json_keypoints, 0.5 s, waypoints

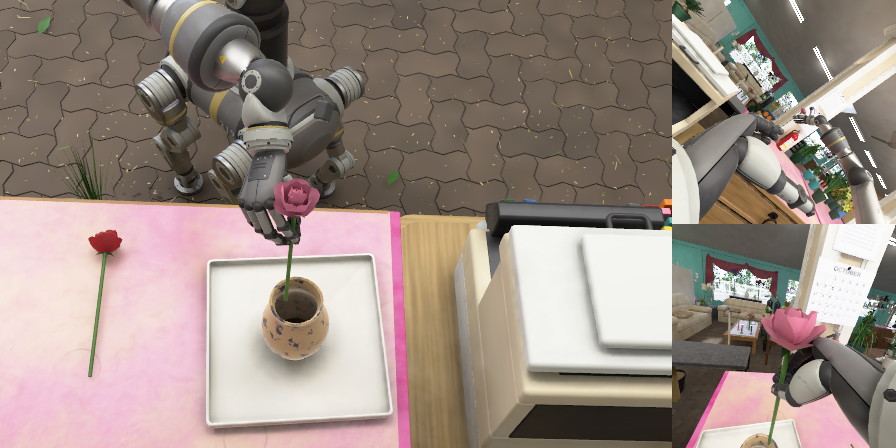R 752 -562 649, 61 -3 -79, 32 -90 29, 0, tips 13 32 104, 18 44 105, 4 44 105, -11 39 103, -24 41 92. L 477 33 595, -42 -89 17, -91 42 -3, 81, tips 13 10 103, 18 -89 104, 3 -89 105, -11 -90 102, -24 -88 86. Camera 1133 -938 1554, -33 41 -85, 70 71 6
{"right": {"points": [679.1, -558.6, 744.1, 749.1, -553.4, 646.3, 755.6, -571.5, 652.0], "thumb": [12.9, 32.4, 103.7], "index": [17.8, 43.6, 105.0], "middle": [4.0, 44.0, 105.1], "ring": [-10.8, 39.5, 102.6], "little": [-23.6, 40.9, 91.6]}, "left": {"points": [526.9, 139.7, 573.7, 431.2, 53.7, 592.9, 522.5, 11.6, 596.1], "thumb": [12.6, 10.3, 103.3], "index": [17.8, -89.0, 104.3], "middle": [3.3, -89.5, 105.3], "ring": [-10.6, -90.1, 102.1], "little": [-23.6, -87.9, 85.7]}}

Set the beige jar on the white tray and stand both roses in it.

{"right": {"points": [736.7, -542.8, 652.1, 782.9, -536.8, 541.0, 790.6, -554.9, 545.1], "thumb": [11.5, 40.8, 100.6], "index": [17.3, 41.2, 103.5], "middle": [3.9, 37.9, 101.9], "ring": [-10.8, 40.2, 102.5], "little": [-23.4, 41.7, 91.6]}, "left": {"points": [526.9, 139.6, 573.7, 431.1, 53.7, 593.0, 522.4, 11.6, 596.1]}}
